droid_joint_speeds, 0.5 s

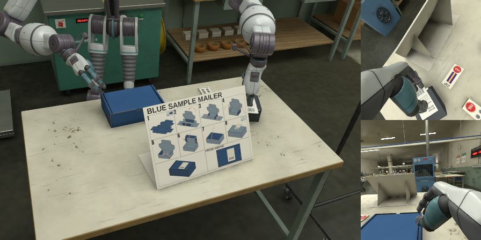R joints 30 37 -43 122 20 -37 61, 575 36 153, 17 68 -72, 93 12 33, 11, tips 21 42 153, 30 74 155, 6 74 154. L joints 51 68 -35 81 71 -89 1, 583 639 163, -58 4 -82, -82 2 58, 37, tips 21 -29 153, 30 -86 155, 6 -87 154. Torso joints 532. Base. Camera 1859 287 1019, -78 6 -62, 1 100 8

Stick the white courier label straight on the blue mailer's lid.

[0.00, 0.00, 0.00, 0.00, 0.00, 0.00, 0.00, 0.91, 0.000, 0.000, 0.000, 0.000, 0.000, 0.000, 0.000, 0.000, 0.000, 0.22, -0.22, -0.06, -0.53, -0.12, -0.10, -0.26, 0.69, 0.000, 0.000, 0.000, 0.000, 0.000, 0.000, 0.000, 0.000, 0.000, 0.000, 0.000, 0.000, 0.000]
